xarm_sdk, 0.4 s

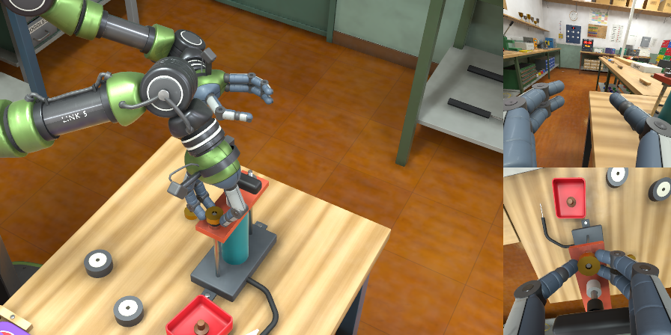R 581 -126 193, 0 0 -100, -91 40 0, 20, tips 0 -19 145, 12 19 146, -12 19 146. L 581 198 150, 94 -34 0, -34 -94 1, 60, tips 0 39 146, 12 -38 146, -12 -38 147. Base. Camera 778 -795 1003, -14 69 -71, 98 20 0
right.set_servo_cartesian([580.7, -126.1, 193.3, 179.9, -0.1, -113.8])
right.set_gripper_position(137)
right.move_thumb(0.0, -18.7, 144.6)
right.move_index(11.5, 18.7, 146.2)
right.move_middle(-11.5, 18.8, 146.2)
left.set_servo_cartesian([580.5, 198.3, 149.9, 108.2, -89.6, 52.0])
left.set_gripper_position(403)
left.move_thumb(0.0, 38.9, 145.8)
left.move_index(11.5, -38.1, 146.0)
left.move_middle(-11.5, -38.0, 146.9)
base.move(0.0, 0.0, 0.0)

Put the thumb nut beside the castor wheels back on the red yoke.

right.set_servo_cartesian([571.9, -120.9, 192.7, 180.0, 0.0, -113.8])
right.set_gripper_position(190)
right.move_thumb(0.0, -23.8, 144.3)
right.move_index(11.5, 23.1, 146.4)
right.move_middle(-11.5, 23.2, 146.4)
left.set_servo_cartesian([580.6, 198.3, 149.8, 112.6, -89.6, 47.5])
left.set_gripper_position(405)
left.move_index(11.5, -38.4, 146.1)
left.move_middle(-11.5, -37.8, 147.0)
base.move(0.0, -0.1, 0.0)
